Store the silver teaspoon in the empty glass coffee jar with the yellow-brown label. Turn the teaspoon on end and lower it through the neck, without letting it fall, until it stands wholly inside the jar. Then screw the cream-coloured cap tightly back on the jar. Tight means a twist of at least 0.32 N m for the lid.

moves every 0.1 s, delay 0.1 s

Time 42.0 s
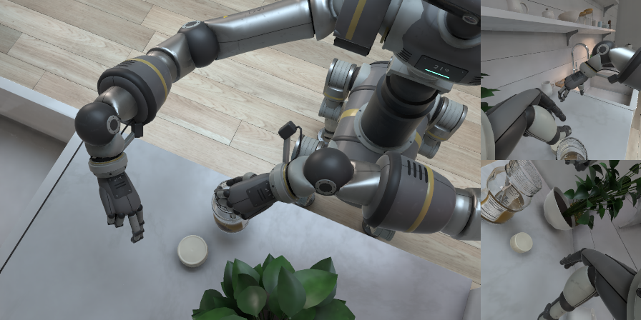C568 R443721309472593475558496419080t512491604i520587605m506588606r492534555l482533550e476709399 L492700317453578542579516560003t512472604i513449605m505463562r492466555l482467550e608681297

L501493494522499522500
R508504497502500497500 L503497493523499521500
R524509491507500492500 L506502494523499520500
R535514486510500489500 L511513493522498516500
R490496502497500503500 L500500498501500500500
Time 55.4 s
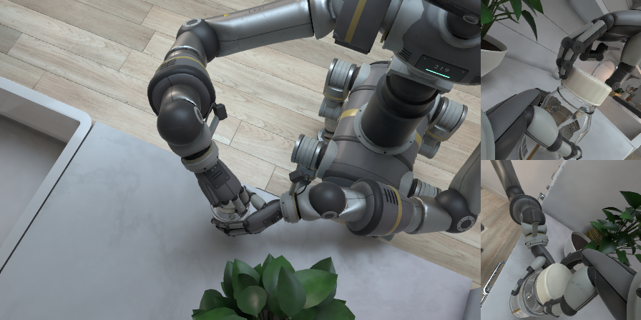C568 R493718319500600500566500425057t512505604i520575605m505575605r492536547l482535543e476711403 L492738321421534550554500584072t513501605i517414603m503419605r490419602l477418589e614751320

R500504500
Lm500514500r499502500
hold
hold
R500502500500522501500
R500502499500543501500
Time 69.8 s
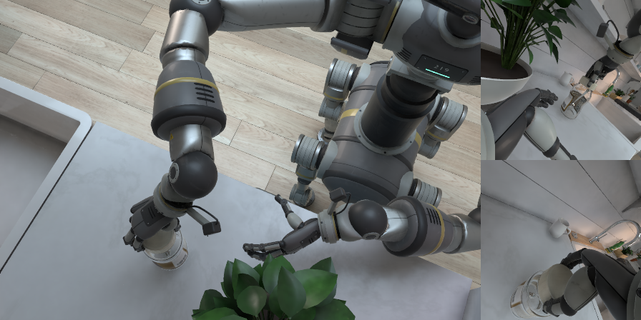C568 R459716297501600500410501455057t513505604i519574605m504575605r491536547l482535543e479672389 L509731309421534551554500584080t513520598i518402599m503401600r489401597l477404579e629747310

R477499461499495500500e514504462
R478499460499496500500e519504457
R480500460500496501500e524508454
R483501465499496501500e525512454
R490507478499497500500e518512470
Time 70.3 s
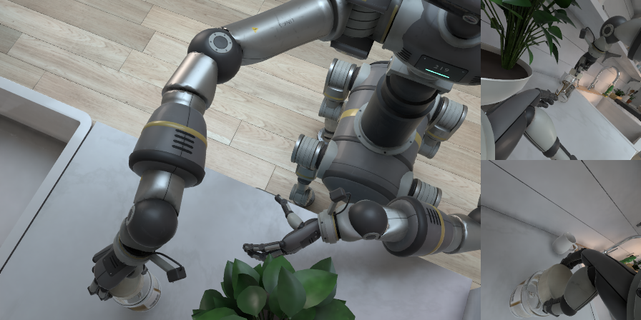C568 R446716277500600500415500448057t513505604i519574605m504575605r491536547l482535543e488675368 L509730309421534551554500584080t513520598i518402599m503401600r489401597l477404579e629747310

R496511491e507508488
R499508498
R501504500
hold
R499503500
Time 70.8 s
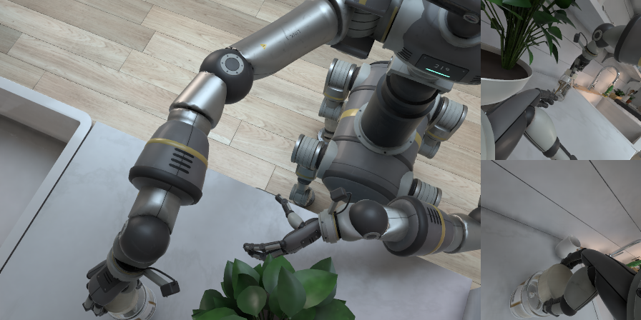C568 R445719272500600499416500446057t513505604i519574605m504575605r491536547l482535543e492679360 L509730309421534551554500584080t513520598i518402599m503401600r489401597l477404579e629747310

hold
hold
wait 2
R500503501t500519499i499490500m501490499
Rt499500500i500499500m500499500
R499503501t500499500i500501500m500501500
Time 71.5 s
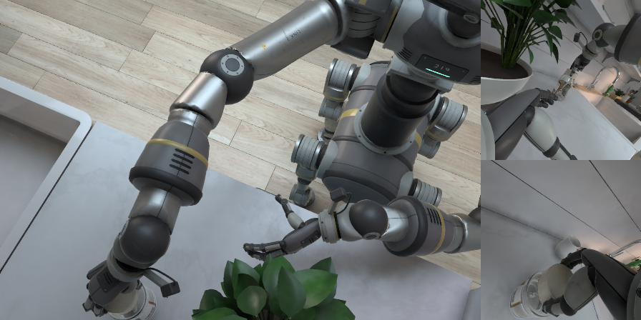C568 R445720272500600499416499446057t513505604i519574605m505575605r491536547l482535543e492679360 L509731309421534551554500584080t513520598i518402599m503401600r489401596l477404579e629747310

hold
Rt500501500i500501500m500501500
Rt500501500i500501500m500501500
Rt500497499i499505500m500505500
Rt499492499i499507500m500508500r500500501l500500502
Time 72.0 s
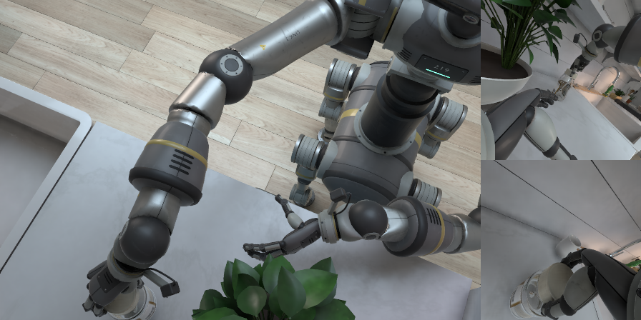C568 R444720272500600499416500446062t513502604i520577605m505577605r491536547l482535543e492679360 L509731309421534551554500584080t513520598i518402599m503401600r489401596l477404579e629747310

Rt499489499i500507500m500510500r500498505l500498504
Rt499492500i501507499m500508500r500499504l501498505
Rt500498501i501503500m500504500r500498505l500499503
Rm501500500r500499504l500500502
Ri500498501m500498500r500499503
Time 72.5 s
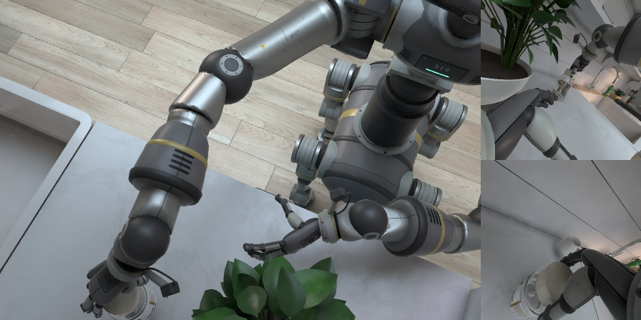C568 R444720273500600499416500446080t512491604i520588605m505589605r492535552l482533547e492679360 L509730309421534551554500584080t513520598i518402599m503401600r489401597l477404579e629747310

Rm500497500l500500501
Rr500500501
Rl501500501
hold
R500493500
R501481500l500499501
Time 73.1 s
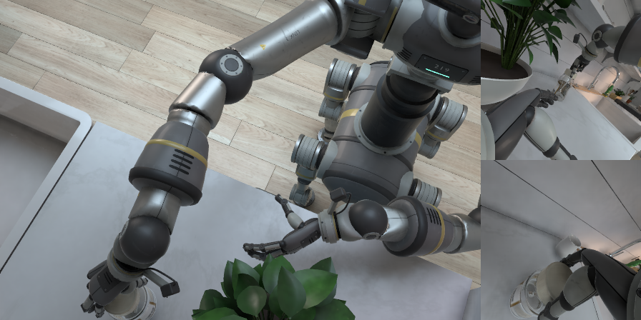C568 R444720273500600499416500446080t513493604i520586605m505586605r492534555l482534549e492679360 L509730309421534551554500584080t513520598i518402599m503401600r489401597l477404579e629747310

R502472504499500501500
R501471509497500504500
R498474516493500507500
R497480524489500510500
R498484529487500512500e475489555
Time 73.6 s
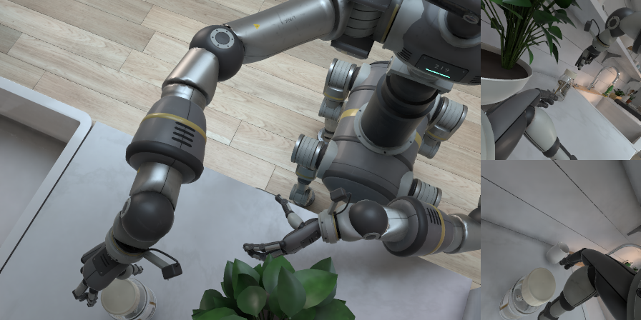C568 R444706277492599492416489446080t513493604i520586605m505586605r492534555l482533550e488673368 L509730309421534551554500584080t513520598i518402599m503401600r489401597l477404579e629747310

R499486529487500512500
R500488525489500511500
R499492517492500507500
R499496508496500504500
R500498502
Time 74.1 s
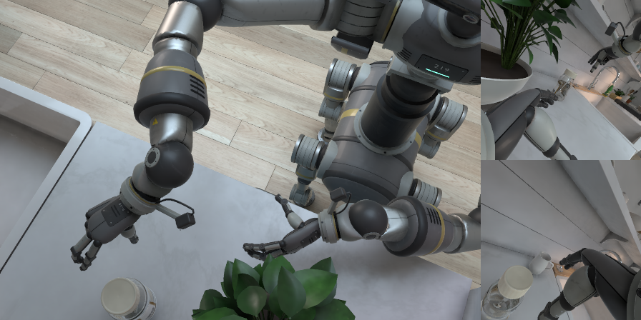C568 R443700289474593473421463451080t513493604i520586605m505586605r492534555l482533550e479671392 L509730309421534551554500584080t513520598i518402599m503401600r489401596l477404579e629747309

R501500500500500500500
R500500500 L500500500
hold
hold
hold
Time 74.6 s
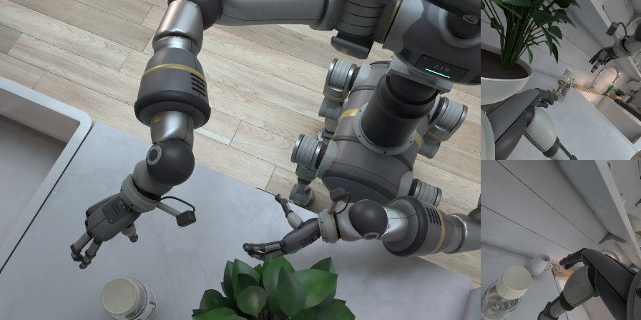C568 R443699290473592472421463452080t513493604i520586605m505586605r492534555l482533550e478671393 L509730309421534551554500584080t513520598i518402599m503401600r489401597l477404579e629747310

hold
hold
hold
hold
hold
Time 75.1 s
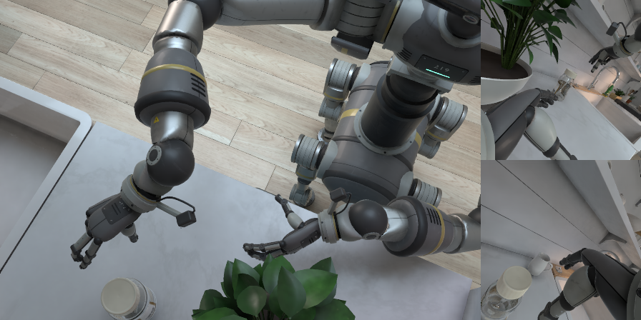C568 R443700289473592472421463451080t513493604i520586605m505586605r492534555l482533550e478671393 L509731309421534551554500584080t513520598i518402599m503401600r489401597l477404579e629747310

done
